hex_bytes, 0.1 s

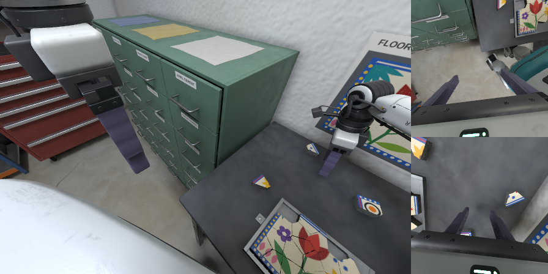R 418 443 289, 12 99 -11, 64 1 77, 64. L -144 193 182, 0 100 0, 63 0 -77, 128. Base. Camera 501, 0 72 69, 100 0 0

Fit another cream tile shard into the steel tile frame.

8308EF7F67907E95B1804800800800800800800000800800800
